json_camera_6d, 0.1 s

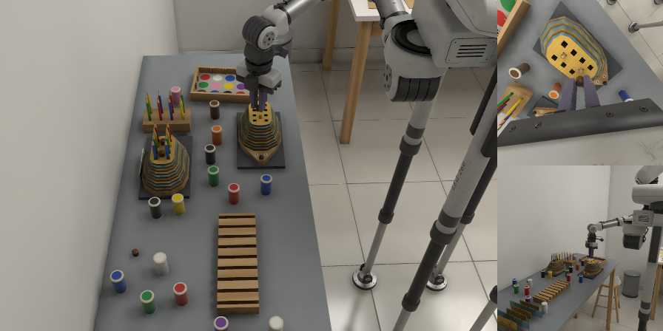R 26 -163 1394, 0 69 72, 83 40 -38, 14. Base. Camera 1032, 0 -69 -72
{"arm": {"position": [0.026, -0.163, 1.394], "rotation": [0.555, -0.602, 0.574, 0.832, 0.402, -0.382], "gripper": 0.014}, "base": [0.000, 0.000, 0.000]}

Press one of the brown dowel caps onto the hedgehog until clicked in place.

{"arm": {"position": [0.031, -0.154, 1.409], "rotation": [0.555, -0.599, 0.578, 0.832, 0.400, -0.385], "gripper": 0.004}, "base": [0.000, 0.000, 0.000]}
